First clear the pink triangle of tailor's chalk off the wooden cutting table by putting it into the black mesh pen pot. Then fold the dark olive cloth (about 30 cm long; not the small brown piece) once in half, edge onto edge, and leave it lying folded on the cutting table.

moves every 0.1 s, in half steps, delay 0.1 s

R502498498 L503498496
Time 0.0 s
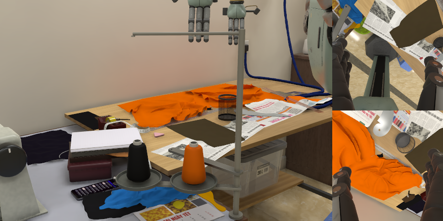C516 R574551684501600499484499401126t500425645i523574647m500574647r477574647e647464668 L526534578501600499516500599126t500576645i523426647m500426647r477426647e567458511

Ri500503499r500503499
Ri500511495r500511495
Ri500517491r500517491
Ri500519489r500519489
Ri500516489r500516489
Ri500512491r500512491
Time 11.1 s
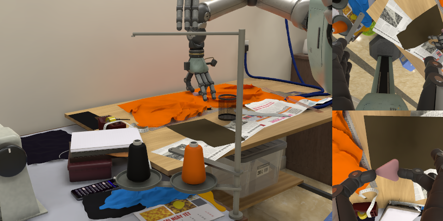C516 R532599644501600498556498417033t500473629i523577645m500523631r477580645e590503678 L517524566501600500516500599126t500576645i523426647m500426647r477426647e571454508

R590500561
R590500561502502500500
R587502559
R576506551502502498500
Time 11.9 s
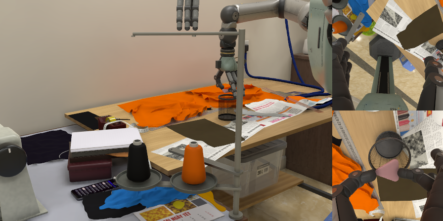C516 R563603666499600499554500416033t500473629i523577645m500523631r477580645e628518694 L517524566501600500516500599126t500576645i523426647m500426647r477426647e571455508

hold
hold
hold
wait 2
R501498496
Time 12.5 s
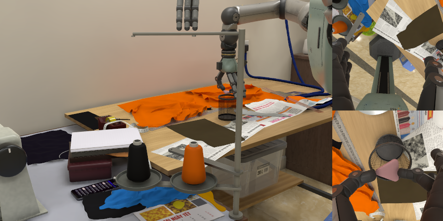C516 R564604666500600499554500416033t500473629i523577645m500523631r477580645e629519694 L517524566501600500516500599126t500576645i523426647m500426647r477426647e571455508

hold
hold
R502500498
R503510496t500510496i500504499m500485494r500502499
R505520497502500500500t500516492i500505498m500477487r500502498
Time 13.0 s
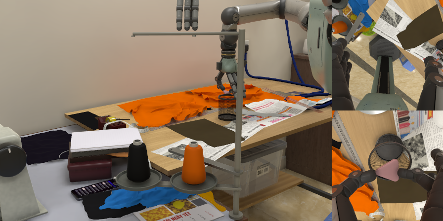C516 R564604666500600499554500416033t500473629i523577645m500523631r477580645e629519694 L517524566501600500516500599126t500576645i523426647m500426647r477426647e571455508

R505520497t500519490i500502499m500473483r500501499
R503516496t500514493i500499500m500478488
R500508498t500505498m500492497
Rt500499500m500500501r500500501
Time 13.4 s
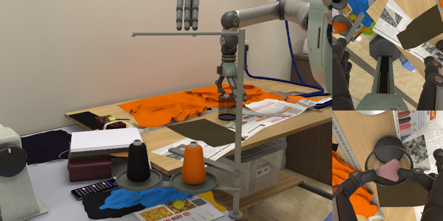C516 R564608666500600500554500416032t500473630i523580644m500523631r477581643e628519694 L517524566501600500516500599126t500576645i523426647m500426647r477426647e571455508

Rm500501500
Rt500498500
Ri500502499m500502500r500500499
Rt500495500i500510495m500506500r500508495
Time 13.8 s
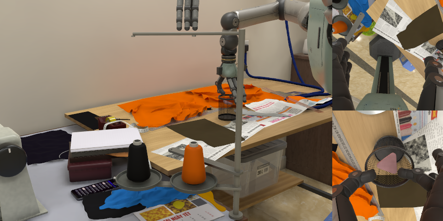C516 R564609666500600500554500416034t500472629i523580644m500524631r477582644e628520694 L517524566501600500516500599126t500576645i523426647m500426647r477426647e571455508

Ri500513493m500506500r500514491
Rt500497499i500516490r500516489
Rt500498500i500513491m500502499r500511492
R502498498t500499500i500510493r500508493
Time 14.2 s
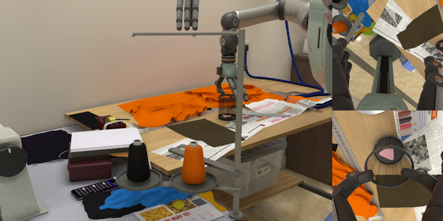C516 R564609666500600500554500416043t500468629i523595636m500529631r477595635e628520694 L517524566501600500516500599126t500576645i523426647m500426647r477426647e571455508

Rr500505496
R502496498i500502498
R502486498t500501500i500501499r500502498
R501472496t500501500i500503497
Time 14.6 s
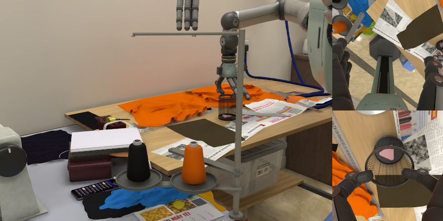C516 R564609666500600500554500416044t500468629i523601631m500530630r477602630e628520694 L517524566501600500516500599126t500576645i523426647m500426647r477426647e571455508

R501460490e496482497
R500456484e491468495
R497464477
R498476473
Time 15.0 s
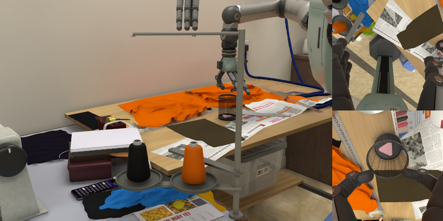C516 R564601664499600500554500416044t500468629i523600631m500530630r477602629e628516694 L517524566501600500516500599126t500576645i523426647m500426647r477426647e571454508

R501488482
R501494492
hold
hold
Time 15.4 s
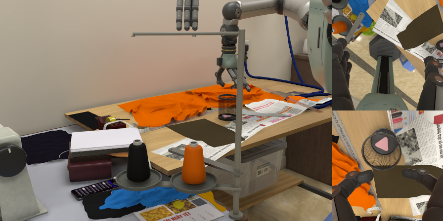C516 R563598661500600500554500416044t500468629i523600631m500530630r477602629e626514693 L517524566501600500516500599126t500576645i523426647m500426647r477426647e571454508

hold
Rt500495506i500499501m500505506r500496504
Rt500484514i500492506m500519514r500487510
Rt500466517i500482512m500534516r500478515
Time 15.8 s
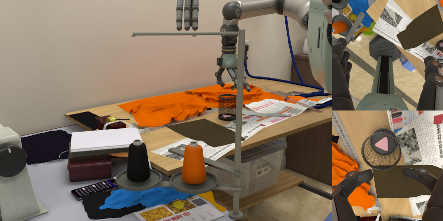C516 R563598661500600500554500416056t500463635i523598633m500537638r477598633e626514693 L517524566501600500516500599126t500576645i523426647m500426647r477426647e571454508

Rt500467511i500477513m500536509r500476514
Rt500471502i500482509
Rm500511499r500491504
hold
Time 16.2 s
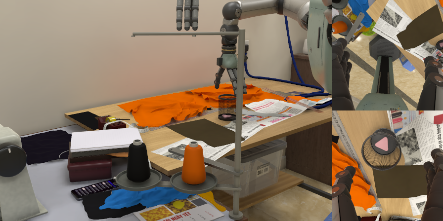C516 R563598661500600500554500416126t500427646i523576646m500573646r477576646e626514693 L517524566501600500516500599126t500576645i523426647m500426647r477426647e571454508

Rm500501500
R501498496t500502500i500497500m500497500r500497500
R498498484t500506500i500494500m500494500r500494500
R497496467t500509500i500492500m500491500r500492500
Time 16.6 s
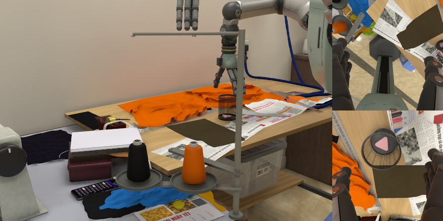C516 R563598660500600500554500416126t500426645i523572647m500572647r477572647e626514693 L517524566501600500516500599126t500576645i523426647m500426647r477426647e571454508

R495496451500502500500t500511500i500491500m500490500r500491500
R491498436t500510500i500490500m500490500r500490500
R488498428500502500500t500508500i500489500m500490500r500489500
R489498422t500506500i500489500m500489500r500489500e433464472
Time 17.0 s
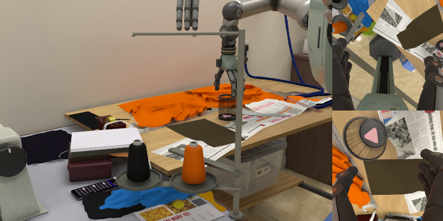C516 R560598647500600501553501415101t500439645i523559647m500558647r477559647e615508690 L517524566501600500516500599126t500576645i523426647m500426647r477426647e571454508

R489498420t500505500i500489500m500489500r500489500e432464468
R489498420498502500500t500506500i500489500m500488500r500489500e432470464
R489498418t500507500i500489500m500488500r500489500
R487498417500502500500t500508500i500489500m500488500r500489500
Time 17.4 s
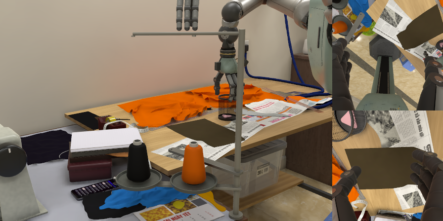C516 R558598632500600500552500414084t500444645i523547647m500546647r477547647e604502685 L517524566501600500516500599126t500576645i523426647m500426647r477426647e571454508

R487498417500502500500t500509500i500488500m500489500r500488500
R489498420t500510500i500488500m500489500r500488500
R489504420498502502500t500510500i500489500m500495500r500489500e437486445
R489512422498504502500t500510500i500495500m500495500r500495500
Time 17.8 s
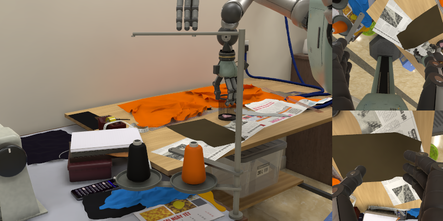C516 R554598615500600501551500414061t500454646i523533647m500533647r477533647e588498675 L517524566501600500516500599126t500576645i523426647m500426647r477426647e571454508

R488524426t500510500i500496500m500496500r500496500
R489538432500502500500t500510500
R491552446t500501500m500499500
R494564459t500507498i500495499m500495499r500495499
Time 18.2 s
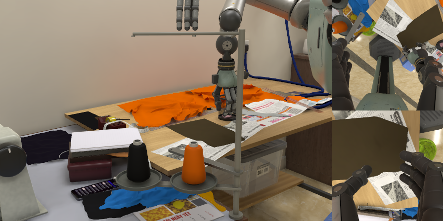C516 R552605599500600500549500413047t500464646i523528647m500529647r477528647e574499662 L517524566501600500516500599126t500576645i523426647m500426647r477426647e571454508

R497564475t500502499i500500499m500499500r500500499
R502558488t500506500i500501500r500501500e476536481
R501548494t500506499i500499500m500498500r500499500
R502538498t500501500i500501500m500501500r500501500
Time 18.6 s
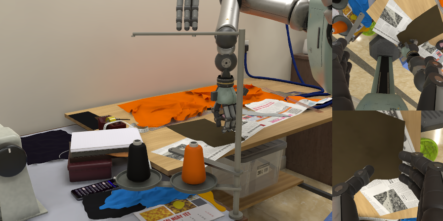C516 R551619595501600500549500413041t500468645i523527646m500527647r477527646e565507656 L517524566501600500516500599126t500576645i523426647m500426647r477426647e571454508

R502526498t500501500
R500516498i500501500
hold
R502500500500502500500
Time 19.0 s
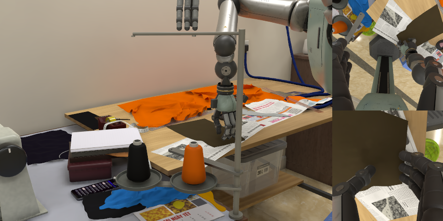C516 R551625594500600500549500413040t500470645i523528646m500528647r477528646e564512655 L517524566501600500516500599126t500576645i523426647m500426647r477426647e571454508

hold
hold
R502500498
R502504498
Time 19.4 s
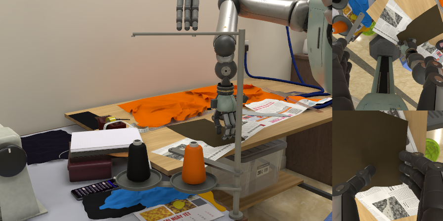C516 R551625595500600500548500412040t500470645i523528646m500528647r477528646e564512655 L517524566501600500516500599126t500576645i523426647m500426647r477426647e571454508

R502508498
R500510498
R500510498500498502500
R502510498
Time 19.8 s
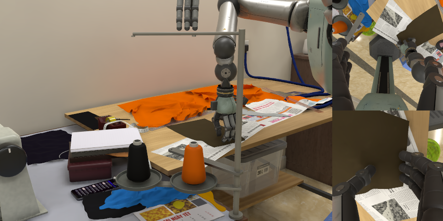C516 R551627595500600500548500412040t500470645i523528646m500528647r477528646e563513655 L517524566501600500516500599126t500576645i523426647m500426647r477426647e571455508

R504508499
R502508498
R500510498
R500510498
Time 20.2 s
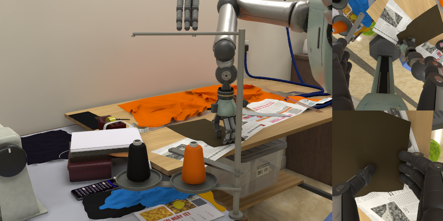C516 R551629595500600500549500413040t500470645i523527646m500528646r477528646e563515655 L517524566501600500516500599126t500576645i523426647m500426647r477426647e571454508

R500498498i500501501
Rr500501501
hold
hold
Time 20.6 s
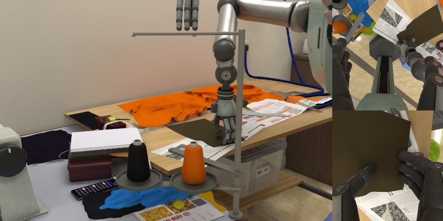C516 R551629594500600500549500413040t500470645i523528647m500528646r477528646e563515655 L517524566501600500516500599126t500576645i523426647m500426647r477426647e571455509

hold
hold
R502502500
R502506500t500501500i500498500m500499500r500498500
Rt500505500i500495500m500495500r500495500
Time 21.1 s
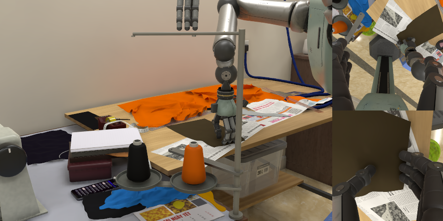C516 R551629595500600500549500413040t500470645i523528647m500528646r477528647e563515655 L517524566501600500516500599126t500576645i523426647m500426647r477426647e571454508

hold
Ri500495500r500495500
Rt500505500i500495500m500495500r500495500
Rt500505500i500495500r500495500
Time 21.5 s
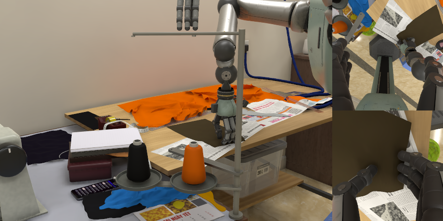C516 R551629594500600499549499413034t500473645i523526647m500524646r477525647e563515655 L517524565501600500516500599126t500576645i523426647m500426647r477426647e571455508

Ri500495500m500495500r500495500
Rt500505500i500495500m500495500r500495500
R502506500t500505500i500495500m500495500r500495500
Rt500505500i500495500m500495500r500495500
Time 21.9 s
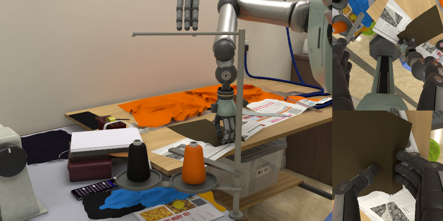C516 R551629594500600500549500413026t500476645i523523647m500520647r477520647e563515655 L517524566501600500516500599126t500576645i523426647m500426647r477426647e571455509

Rt500501500i500495500m500495500r500494500
Ri500494500m500495500r500494500
Ri500494500m500495500r500494500
Ri500494500m500495500r500494500
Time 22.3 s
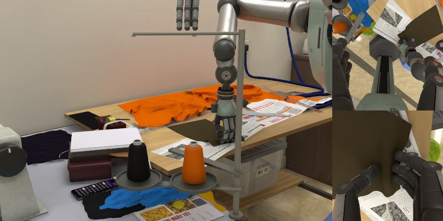C516 R551629594500600500549500413021t500476646i523520647m500515647r477514647e563515655 L517524566501600500516500599126t500576645i523426647m500426647r477426647e571455509

Ri500494500m500495500r500494500
Ri500494500m500494500r500494500
Ri500494500m500494500r500494500
Ri500494499m500494499r500493499
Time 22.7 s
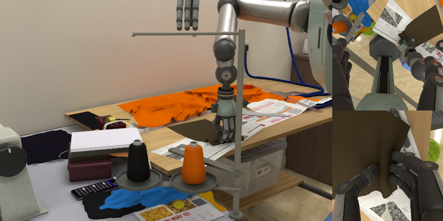C516 R551628594500600500549500413016t500476645i523515647m500510647r477509647e563515654 L517524566501600500516500599126t500576645i523426647m500426647r477426647e571455509

Ri500494499m500494499r500493499
Ri500494500m500494500
Ri500495500m500495500
Ri500495500m500499500r500498500
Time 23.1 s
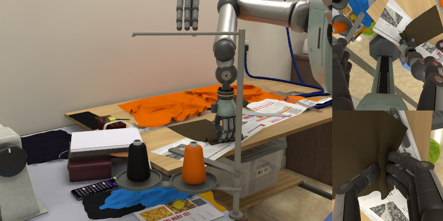C516 R551629594499600500549500413010t500477645i523509647m500504647r477502647e563515654 L517524566501600500516500599126t500576645i523426647m500426647r477426647e571455509

Ri500494500
Ri500494500
Ri500494500
Rt500512496i500495497m500494497r500494497
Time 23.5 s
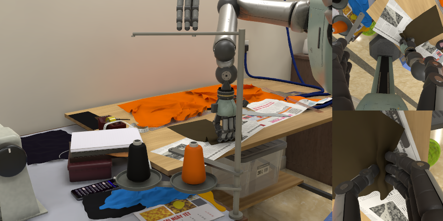C516 R551629594500600500549500413010t500476645i523505647m500504647r477500647e563515654 L517524566501600500516500599126t500576645i523426647m500426647r477426647e571455509

Rt500522491i500491494m500488494r500489494
Rt500530486i500487492m500484492r500485492
Rt500524488i500490495r500489494
hold
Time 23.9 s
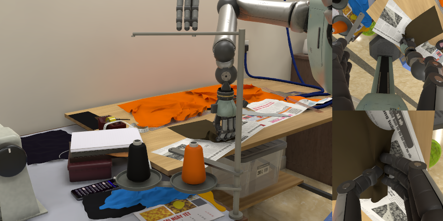C516 R551629595499600500549500413000t500484643i523495642m500501645r477492642e563515654 L517524566501600500516500599126t500576645i523426647m500426647r477426647e571455509

R503500496t500523488r500498498
R502490498m500484493
R502478500
R499468506m500482492r500500501
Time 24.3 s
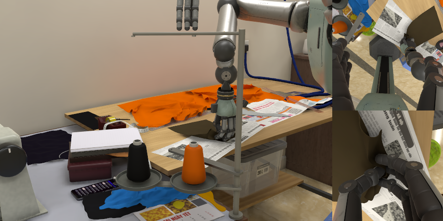C516 R551628595500600500549500413000t500488642i523490640m500503646r477486639e563515655 L517524566501600500516500599126t500576645i523426647m500426647r477426647e571455508

R494462511i500498500m500480491
R492460517
R489462519i500497499
R494478511
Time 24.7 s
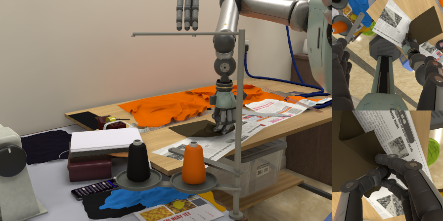C516 R549621597499600500549500413000t500491641i523490641m500506648r477487640e566510658 L517524566501600500516500599126t500576645i523426647m500426647r477426647e571454508

hold
hold
Rt500516491
hold
